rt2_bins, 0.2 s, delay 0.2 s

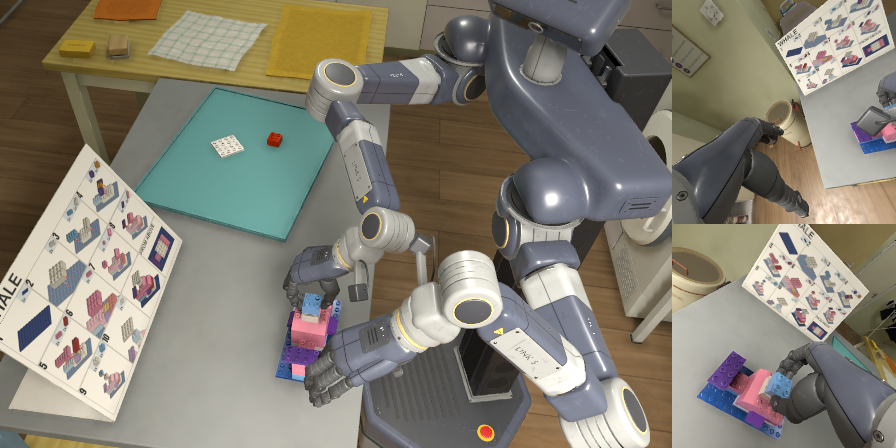R 424 173 127, 0 0 -100, 95 -30 0, 26, tips 15 25 124, 24 66 125, 7 66 125, -10 42 56, -22 42 51. L 391 405 280, 0 0 -100, -100 0 0, 96, tips 15 12 123, 21 -106 124, 4 -106 125, -13 -107 122, -28 -104 102. Base. Camera 508 794 1034, -13 -66 -74, -99 13 5

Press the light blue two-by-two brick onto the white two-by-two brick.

0 128 128 127 128 128 128 225 128 128 128 128 128 128 128 128 128 128 128 128 128 128 128 128 128 128 128 128 128 0 128 128 128 128 128 128 128 128 128 128 128 128 128 128 128 128 128 128
